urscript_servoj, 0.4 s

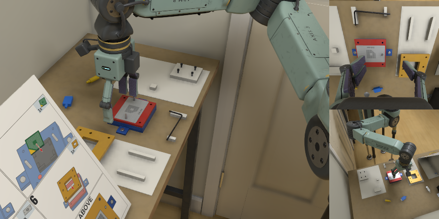R joints 79 105 -79 108 -72 96 46, 649 -172 65, 0 0 -100, 24 97 0, 93. Torso joints 546. Base. Camera 494 461 594, 6 -76 -64, -99 -10 3
servoj([1.3729, 1.8372, -1.3705, 1.8875, -1.2555, 1.6720, 0.7971])
rq_move(58)
set_torso([0.546])
set_base([0.000, 0.000, 0.0000])

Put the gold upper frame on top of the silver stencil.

servoj([1.1538, 1.8616, -1.4233, 1.8125, -1.2545, 1.6383, 0.9297])
rq_move(33)
set_base([0.000, 0.000, -0.0003])
